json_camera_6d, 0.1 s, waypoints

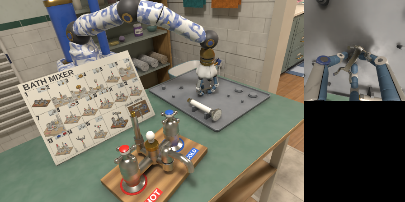R 254 -50 933, 11 77 62, 20 60 -78, 30, tips 0 -26 147, 18 10 147, -19 11 146. Base. Camera 498, -13 -84 -52
{"arm": {"position": [0.254, -0.050, 0.933], "rotation": [0.974, -0.208, 0.087, 0.197, 0.599, -0.777], "gripper": 0.030, "thumb": [0.000, -0.026, 0.147], "index": [0.018, 0.010, 0.147], "middle": [-0.019, 0.011, 0.146]}, "base": [0.000, 0.000, 0.000]}

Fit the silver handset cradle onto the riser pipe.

{"arm": {"position": [0.254, -0.051, 0.932], "rotation": [0.972, -0.217, 0.088, 0.203, 0.595, -0.778], "gripper": 0.020, "thumb": [0.000, -0.027, 0.147], "index": [0.010, 0.006, 0.147], "middle": [-0.013, 0.007, 0.147]}, "base": [0.000, 0.000, 0.000]}
